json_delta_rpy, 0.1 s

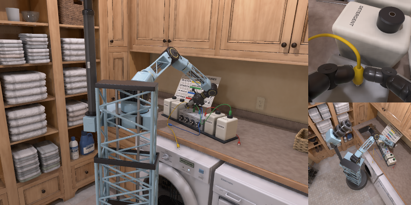R 779 -284 1104, 33 69 -64, 90 -44 -1, 11, tips 0 -19 158, 30 94 176, 0 14 161, -30 94 176. Base. Camera -1172 -322 1669, 95 16 -27, 18 -98 2

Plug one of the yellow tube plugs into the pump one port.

{"arm": {"position": {"x": -0.7, "y": -1.7, "z": 0.5}, "grip": 0.00}}
